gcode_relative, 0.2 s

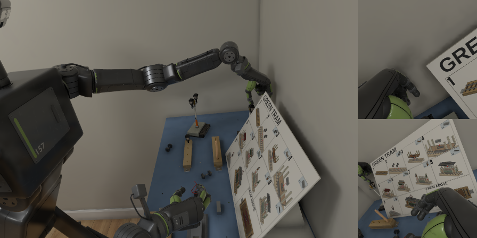R 462 -9 130, -5 94 -35, 100 5 0, 30, tips 15 24 124, 24 69 125, 6 69 126, -10 40 66, -21 39 59. L 694 381 197, -1 1 -100, -99 -11 1, 24, tips 15 -20 124, 15 -74 125, 7 -44 74, -10 -40 66, -21 -39 59. Base. Camera 571 -480 635, -20 85 -49, 98 14 -14

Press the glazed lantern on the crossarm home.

T1 G91 G1 X0.7 Y0.6 Z-0.3 A0.0 B0.0 C0.0 S30.3
T2 G91 G1 X-8.3 Y1.2 Z22.8 A0.0 B0.0 C0.0 S24.1
